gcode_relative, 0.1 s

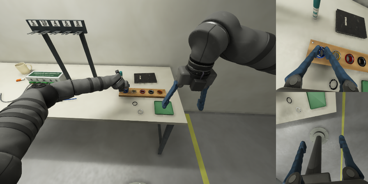R 388 -149 1100, 0 0 -100, 0 -100 0, 124. L 750 151 844, 61 -6 -79, 8 -99 14, 15. Camera 102 6 1431, 72 5 -69, 7 -100 0

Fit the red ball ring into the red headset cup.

T2 G91 G1 X0.2 Y1.7 Z-0.9 A2.1 B0.1 C0.3 S15.0
